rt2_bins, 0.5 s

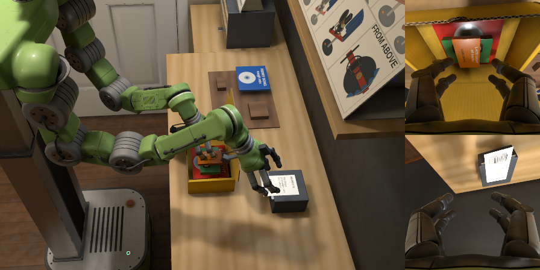R 652 -305 231, 56 -14 -82, 25 97 0, 70, tips 18 -43 147, 18 42 147, -18 42 147, -18 -42 147. L 498 -67 88, 38 -4 -93, 9 100 -1, 68, tips 18 42 146, 18 -42 147, -18 -41 146, -18 41 147. Base. Camera 402 -987 1249, 5 64 -77, 100 -7 1

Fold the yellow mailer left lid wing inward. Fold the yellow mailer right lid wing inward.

0 128 128 128 128 128 128 113 128 128 128 128 128 128 128 128 128 128 128 128 127 155 170 126 95 112 114 128 128 128 128 127 128 128 128 128 128 128 128 128 128 128
